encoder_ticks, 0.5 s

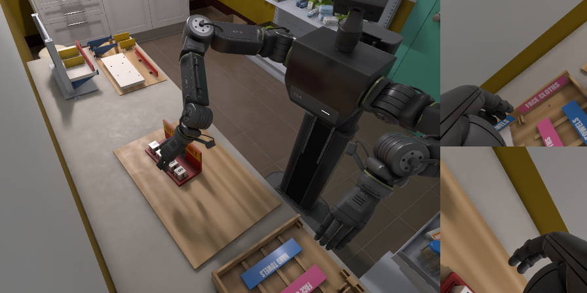R joints 107 33 -122 96 67 -66 67, 584 -182 117, -13 -26 -96, 99 -4 -12, 60, tips 13 3 104, 20 76 105, 5 76 105, -8 35 51, -18 33 47. L joints 138 72 -124 120 81 -69 49, 485 297 276, 0 0 -100, -100 0 0, 81, tips 13 10 103, 18 -89 104, 3 -90 105, -11 -90 102, -24 -88 86. Torso joints 725. Base. Camera 870 329 828, -47 -48 -74, -75 67 3
3266,2418,664,3137,2808,1292,2815,60,13,3,104,20,76,105,5,76,105,-8,35,51,-18,33,47,3623,2866,641,3418,2971,1268,2608,81,13,10,103,18,-89,104,3,-90,105,-11,-90,102,-24,-88,86,725,0,0,2048

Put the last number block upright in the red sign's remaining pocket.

3292,2415,689,3109,2852,1269,2763,62,13,3,104,20,77,105,5,77,105,-8,33,55,-18,33,49,3622,2866,641,3418,2971,1268,2608,81,13,10,103,18,-89,104,3,-90,105,-11,-90,102,-24,-88,86,725,0,0,2048
